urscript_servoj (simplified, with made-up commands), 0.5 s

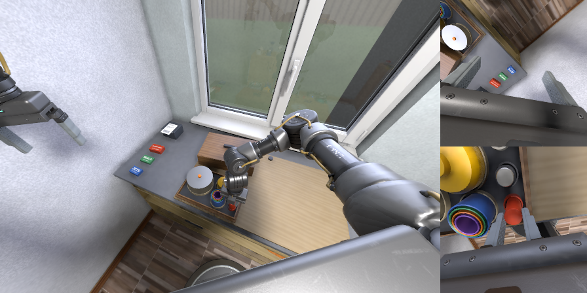R joints 78 18 -116 109 -64 -20 32, 402 -139 91, 0 0 -100, -55 -84 0, 29. L joints 146 38 -130 108 -76 39 150, 469 330 521, 0 0 -100, 0 100 0, 110. Torso joints 841. Base. Camera 128 -17 777, 68 -15 -72, -22 -98 0
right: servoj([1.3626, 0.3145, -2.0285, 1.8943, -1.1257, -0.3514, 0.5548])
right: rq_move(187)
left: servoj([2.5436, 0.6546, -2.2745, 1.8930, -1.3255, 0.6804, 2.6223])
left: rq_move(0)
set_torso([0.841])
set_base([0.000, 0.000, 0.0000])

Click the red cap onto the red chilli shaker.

right: servoj([1.3594, 0.3127, -2.0292, 1.8924, -1.1252, -0.3535, 0.5556])
right: rq_move(161)
set_base([0.000, 0.000, -0.0001])
